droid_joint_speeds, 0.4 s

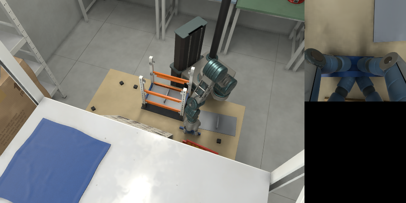R joints 22 68 24 136 -4 22 -77, 239 -320 26, 7 5 -100, 98 -20 6, 17, tips 0 -22 154, 18 0 157, 0 14 157, -13 0 154. Torso joints 589. Base. Camera 628 -901 1481, -43 31 -85, 63 78 -4

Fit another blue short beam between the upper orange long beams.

[0.00, 0.00, -0.21, 0.01, -0.01, 0.20, 0.02, 0.99, 0.000, 0.000, 0.000, 0.000, 0.000, 0.000, 0.000, 0.000, 0.000, 0.000, 0.000, 0.000, 0.000, 0.000, 0.000, 0.000]
